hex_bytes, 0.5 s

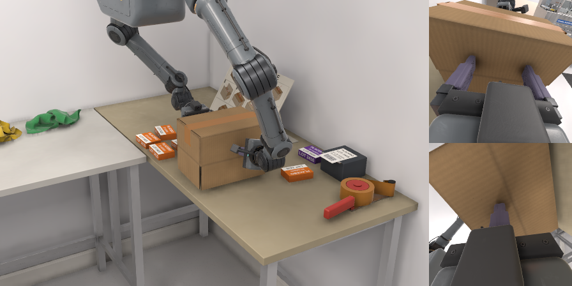R 91 833 1793, -40 28 87, -10 94 -34, 0. L -20 823 1976, 48 16 -86, -87 0 -49, 94. Base. Camera 972, 0 41 91, 100 -1 0

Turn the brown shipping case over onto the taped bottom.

7EF7997E3800800800FEF86B8017EC80E80A835000800800800
